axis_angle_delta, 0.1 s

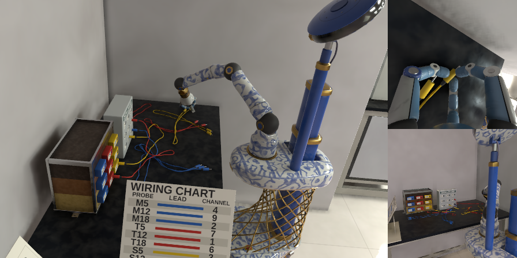R 362 -499 5, -37 -38 -85, -91 34 24, 13, tips 0 -15 132, 14 7 132, -11 9 131. Base. Camera 710 1411 990, -17 -85 -50, -99 15 7

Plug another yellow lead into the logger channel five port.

position: -0.1 -0.2 -0.6; rotation: -0.75 0.41 0.53 0.3; gripper: 0.0; thumb: 0.0 0.1 0.0; index: -0.4 -0.3 -0.3; middle: 0.1 -0.4 -0.1
base: 0.0 0.0 0.0
